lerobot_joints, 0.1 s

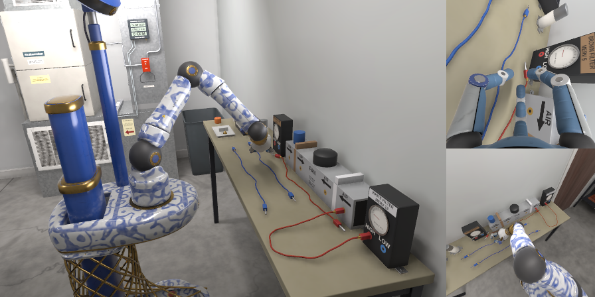R joints -42 39 -43 114 -78 -67 107, 556 240 86, 32 76 -57, 91 -7 41, 28, tips 0 -22 146, 18 10 146, -19 11 147. Torso joints 462. Base. Camera 165 -1058 610, 15 92 -36, 98 -18 -5
{"j1.pos": -41.5, "j2.pos": 38.6, "j3.pos": -43.4, "j4.pos": 114.3, "j5.pos": -78.0, "j6.pos": -67.0, "j7.pos": 107.4, "grip.pos": 19, "thumb_x.pos": 0.0, "thumb_y.pos": -22.1, "thumb_z.pos": 146.5, "index_x.pos": 18.4, "index_y.pos": 10.5, "index_z.pos": 146.1, "middle_x.pos": -18.9, "middle_y.pos": 11.4, "middle_z.pos": 146.6, "t1.pos": 461.9, "forward.pos": 0.0, "left.pos": 0.0, "turn_left.pos": 0.0}

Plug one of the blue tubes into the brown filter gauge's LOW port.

{"j1.pos": -43.6, "j2.pos": 41.9, "j3.pos": -40.2, "j4.pos": 106.7, "j5.pos": -80.0, "j6.pos": -68.3, "j7.pos": 110.0, "grip.pos": 19, "thumb_x.pos": 0.0, "thumb_y.pos": -22.0, "thumb_z.pos": 146.4, "index_x.pos": 18.6, "index_y.pos": 10.7, "index_z.pos": 146.3, "middle_x.pos": -18.8, "middle_y.pos": 11.4, "middle_z.pos": 146.6, "t1.pos": 462.1, "forward.pos": 0.1, "left.pos": 0.0, "turn_left.pos": 0.0}
